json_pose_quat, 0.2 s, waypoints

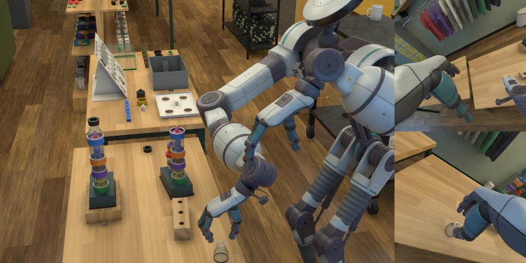R 704 265 110, 0 0 -100, 92 -40 0, 48, tips 21 24 153, 33 93 154, 9 93 154. L 662 459 503, 1 0 -100, -100 0 -1, 119, tips 22 14 152, 30 -130 154, 6 -130 154. Base. Camera 1311 1374 1123, -38 -81 -45, -90 43 -1
{"right": {"position": [0.704, 0.265, 0.110], "rotation": [0.002, 0.836, 0.549, 0.000], "gripper": 0.048, "thumb": [0.021, 0.024, 0.153], "index": [0.033, 0.093, 0.154], "middle": [0.009, 0.093, 0.154]}, "left": {"position": [0.662, 0.459, 0.503], "rotation": [0.004, -0.707, 0.708, -0.002], "gripper": 0.119, "thumb": [0.022, 0.014, 0.152], "index": [0.030, -0.130, 0.154], "middle": [0.006, -0.130, 0.154]}, "base": [0.000, 0.000, 0.000]}

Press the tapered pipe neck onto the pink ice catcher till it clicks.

{"right": {"position": [0.704, 0.266, 0.099], "rotation": [0.001, 0.835, 0.550, 0.002]}, "left": {"position": [0.662, 0.458, 0.503]}}
